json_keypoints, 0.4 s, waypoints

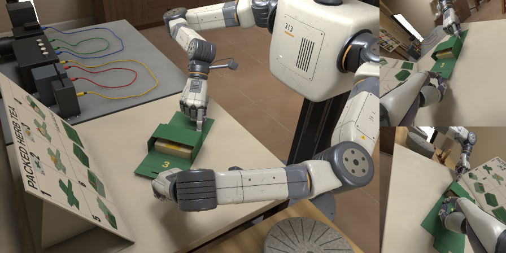R 437 -61 804, 4 5 -100, 66 74 7, 0, tips 33 78 94, 29 112 120, 5 40 64, -10 37 59, -22 38 55. L 646 189 814, 0 -10 -99, 6 99 -10, 0, tips 33 -79 95, 26 -103 123, 6 -40 64, -10 -38 59, -22 -37 54. Base. Camera 875 646 1462, -39 -67 -63, -87 50 1
{"right": {"points": [431.8, -67.3, 923.5, 430.0, -68.4, 803.1, 443.3, -53.5, 804.5], "thumb": [33.1, 78.4, 94.4], "index": [29.2, 111.5, 120.4], "middle": [5.3, 40.2, 64.1], "ring": [-9.7, 37.4, 58.5], "little": [-22.0, 37.6, 54.6]}, "left": {"points": [645.7, 201.4, 933.4, 646.4, 199.0, 813.0, 645.1, 179.1, 815.1], "thumb": [32.7, -78.5, 94.6], "index": [25.6, -103.4, 123.4], "middle": [5.7, -40.0, 64.4], "ring": [-9.5, -37.6, 58.9], "little": [-22.2, -37.5, 54.4]}, "base": [0.0, 0.0, 0.000]}

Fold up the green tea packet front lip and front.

{"right": {"points": [435.7, -62.8, 910.6, 429.2, -70.3, 790.6, 442.6, -55.4, 790.6], "thumb": [32.9, 77.8, 94.8], "index": [28.2, 102.4, 124.5], "middle": [5.4, 39.8, 64.1], "ring": [-9.8, 37.4, 58.5], "little": [-21.8, 37.7, 54.5]}, "left": {"points": [641.8, 196.5, 943.6, 641.8, 193.9, 823.2, 640.1, 174.1, 825.3], "index": [39.0, -117.9, 116.5], "middle": [5.7, -40.0, 64.3], "ring": [-9.6, -37.7, 58.8], "little": [-22.1, -37.5, 54.3]}}
